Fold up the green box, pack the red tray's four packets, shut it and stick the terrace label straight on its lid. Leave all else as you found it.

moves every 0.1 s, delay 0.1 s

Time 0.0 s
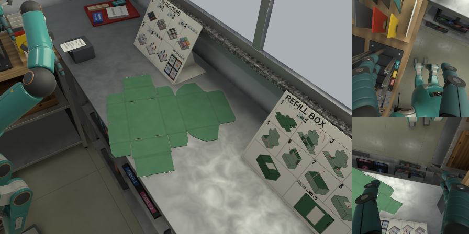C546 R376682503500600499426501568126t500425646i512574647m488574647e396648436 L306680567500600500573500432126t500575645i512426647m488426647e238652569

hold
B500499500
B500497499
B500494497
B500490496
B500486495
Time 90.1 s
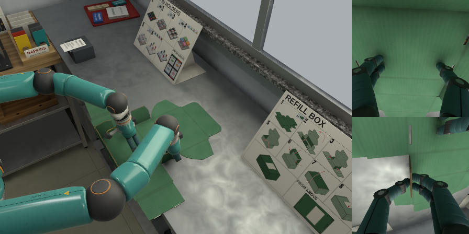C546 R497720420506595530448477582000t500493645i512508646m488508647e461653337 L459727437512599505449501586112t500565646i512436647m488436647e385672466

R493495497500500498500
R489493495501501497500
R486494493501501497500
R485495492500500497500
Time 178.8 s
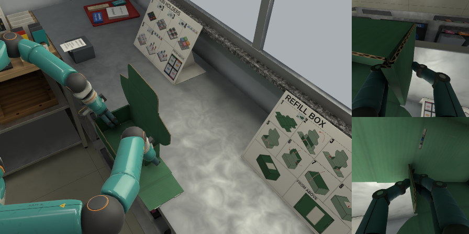C546 R477723417513592538428483567000t500494643i512508647m488508647e462648324 L437722463540591506449517584004t500509643i512489646m488488647e350653497

R500492500t500499500i500499500m500499500 L500496500t500499500i500501500m500501500
R500487500t500498500i500501500m500501500 L501497499501500501500t500502500i500499500m500499500
R500483500500501500500t500500499 L503499498502500502500t500501500
R500475498500503501500t500500499i500501499m500501499 L507500497503499504500t500501500i500499500m500498500
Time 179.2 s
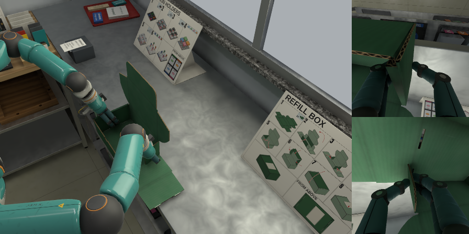C546 R477719417514592538428483567001t500491644i512509647m488509647e462646323 L438721463539592507448516584008t500511644i512487646m488486647e351653497

R499469494501506503500t500501500 L509500497505499505500t500499500i500500499m500500499
R496472485502516507500t500490501i500510500m500510500e497483484 L510500497506499505500t500509500i500491500m500491500
R492479476503526512500t500491501i500506500m500507499e496484476 L509500497506499505500t500507500i500494500m500496500
R490486469504532515500t500483501i500513500m500514499e495489470 L509499496506499505500t500515500i500486500m500489500
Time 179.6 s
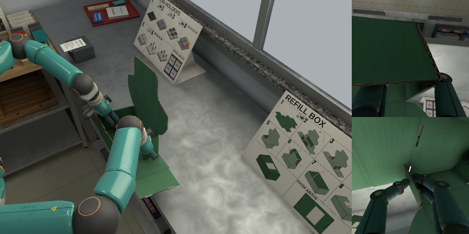C546 R476707413514592537442477578009t500487644i512513647m488514647e461641319 L441721462533593514446506584015t500515644i512483646m488483647e358653493

R489492465505536516500t500494501i500504500m500504500e493491466 L510499496506500505500t500506501i500496500m500497500
R487502462505539516500t500489501i500510500m500509500 L510501496505500505500t500511501i500490500m500489500
R483510461506539515500t500490501i500511500m500509500 L508504497504499506500t500505501i500496500m500495500e518499487
R481517466507537512500m500509500 L507506499501499508500t500512501i500488501m500487500e516499487
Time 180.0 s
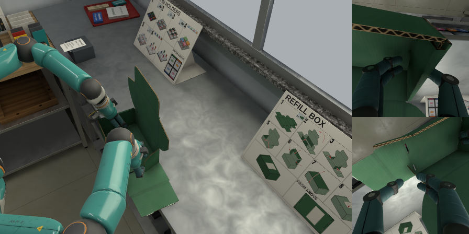C546 R471705397513592537496463593031t500475645i512522647m488523647e458637305 L445721461526594522446495584036t500527645i512474646m488474647e367652488

R480525475507534509500t500495500 L506511500497500510500t500517500i500483500m500483500e516505487
R480526494506528507500 L505515502494500511500
R482522511505522505500 L505515504493499510500
R487516516503516503500 L504513503494499508500
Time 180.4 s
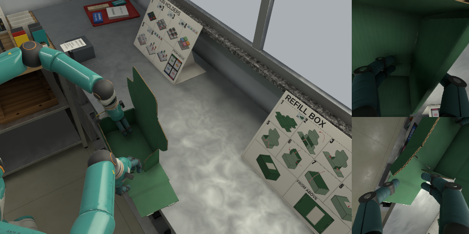C546 R462714390520590539542456580046t500468645i512531647m488531646e456639296 L447725461512598517446492584067t500543645i512460646m488458647e373654483

R492510514502510501500 L502514503497499506500i500495501
R496505509502505501500 L500513502499500504500i500493502
Li500491503
Li500490503m500498500
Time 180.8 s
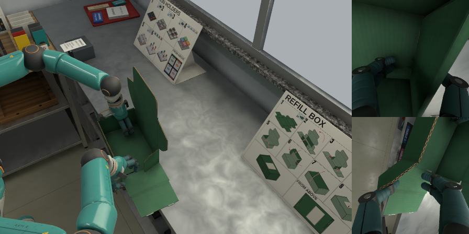C546 R459718395523589539552455572046t500468645i512531647m488531646e459643303 L448726461505599510447494585069t500545645i512461644m488457646e376656480

Li500489503
Li500488503
R501501502499501500500 Li500487503m500498500
R502501503497500499500 Li500486503
R506500508495490499500 Li500485503m500499500
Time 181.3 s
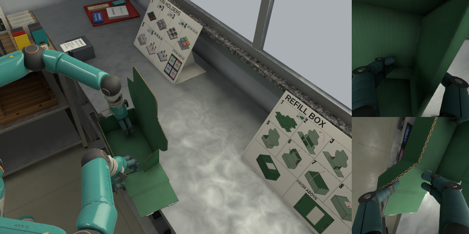C546 R459718395523589538552455572046t500468645i512531647m488531646e459643303 L448726461505599510447495585070t500545645i512461645m488456646e376656480

R510500515494478498500 Li500484503m500501500
R510501521494468497500 Li500483503m500501500
R508501524494461497500 Li500482502
R503500526497458497500 Li500481502
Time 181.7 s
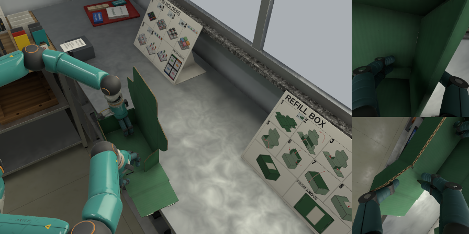C546 R462718400515592537528460587046t500468645i512531647m488531646e460642308 L448726461505599509447495585070t500545645i512460646m488455646e375656481

R498500526501458498500 Li500481502
R492501525504463501500 Li500480502
R488501524506470504500 Li500479501
R483500523507481507500e502512514
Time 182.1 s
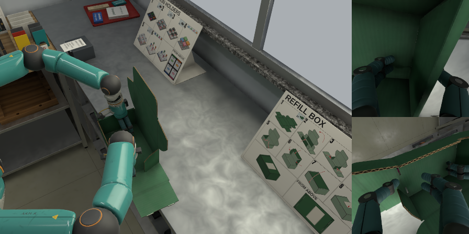C546 R460718411494592540474460588046t500468645i512531647m488531646e461646316 L448726461505599509447495585070t500545645i512459647m488456646e375656481

R480500519507490508500e501508510 Li500478500
R482500513505496506500e501508504 Li500477500
R488500506503499504500e500504500 Li500477500
R499501500500500501500 Li500476500
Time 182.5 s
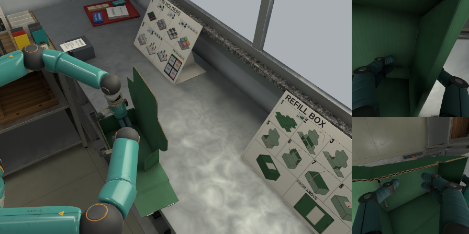C546 R452718419477586545463449578046t500468645i512531647m488531646e462650320 L448726462505599509447495585071t500545645i512459647m488456646e375656481

R511500496498501498500t500499500i500501500m500501500
R520502488496503495500 Li500477499
R524496482497506492500t500496500i500504500m500504500 L500514499
R519487478504507491500
